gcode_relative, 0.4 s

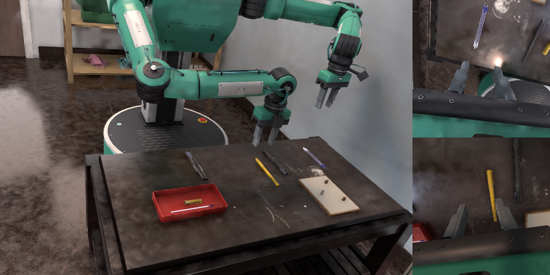R 517 142 107, 0 -1 -100, 0 100 -1, 47. L 462 396 208, 0 0 -100, 10 -100 0, 40. Base. Camera 1274 -465 641, -76 40 -51, 37 91 17

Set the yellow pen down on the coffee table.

T1 G91 G1 X-8.2 Y-7.3 Z13.6 A0.0 B0.0 C0.0 S50.1
